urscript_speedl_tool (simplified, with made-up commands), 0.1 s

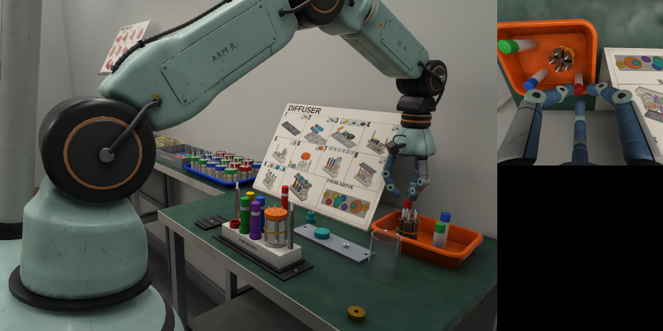R 360 260 761, 0 100 1, -18 -1 98, 23, tips 0 -20 147, 17 10 147, -17 10 147. Base. Camera 360, 0 25 97, 100 0 0

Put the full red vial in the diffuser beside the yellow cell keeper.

speedl(in_tool([0.238, 0.035, -0.051, 0.00, 0.00, 0.00]), a=5)
rq_move(213)
set_thumb([0.000, 0.000, 0.000])
set_index([0.000, 0.000, 0.000])
set_middle([0.000, 0.000, 0.000])
set_base([0.000, 0.000, 0.00])
